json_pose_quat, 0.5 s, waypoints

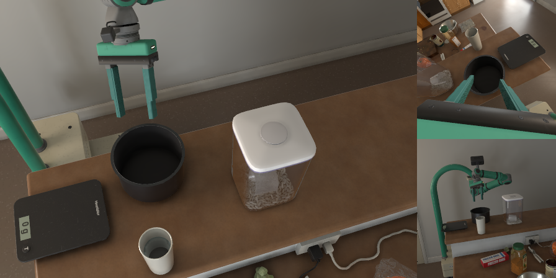R 11 -542 193, -9 -56 -82, -82 51 -25, 75. Camera -7 -1183 1011, 16 53 -83, 96 -30 0
{"arm": {"position": [0.011, -0.542, 0.193], "rotation": [0.176, 0.434, -0.851, 0.239], "gripper": 0.075}}

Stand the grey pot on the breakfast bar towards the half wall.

{"arm": {"position": [0.094, -0.584, 0.149], "rotation": [0.328, 0.681, -0.606, 0.247], "gripper": 0.062}}
